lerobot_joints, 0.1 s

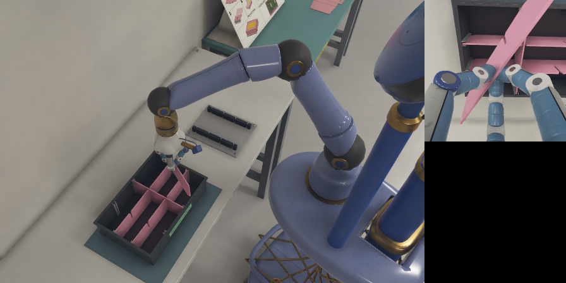R joints -20 30 32 88 -13 69 -21, 410 334 185, -6 0 -100, 26 96 -1, 0, tips 0 -8 146, 4 5 146, -6 5 145. Torso joints 553. Camera -152 764 1197, 42 -44 -79, -72 -69 0
{"j1.pos": -20.1, "j2.pos": 29.6, "j3.pos": 31.7, "j4.pos": 87.5, "j5.pos": -13.4, "j6.pos": 69.2, "j7.pos": -21.1, "grip.pos": 0, "thumb_x.pos": 0.0, "thumb_y.pos": -7.9, "thumb_z.pos": 145.6, "index_x.pos": 4.1, "index_y.pos": 4.6, "index_z.pos": 145.5, "middle_x.pos": -5.7, "middle_y.pos": 4.5, "middle_z.pos": 144.6, "t1.pos": 552.9}

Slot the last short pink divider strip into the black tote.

{"j1.pos": -27.8, "j2.pos": 39.1, "j3.pos": 33.6, "j4.pos": 73.3, "j5.pos": -18.0, "j6.pos": 75.7, "j7.pos": -27.8, "grip.pos": 27, "thumb_x.pos": 0.0, "thumb_y.pos": 21.2, "thumb_z.pos": 123.9, "index_x.pos": -27.3, "index_y.pos": -16.5, "index_z.pos": 112.6, "middle_x.pos": 24.9, "middle_y.pos": -14.7, "middle_z.pos": 114.2, "t1.pos": 552.9}
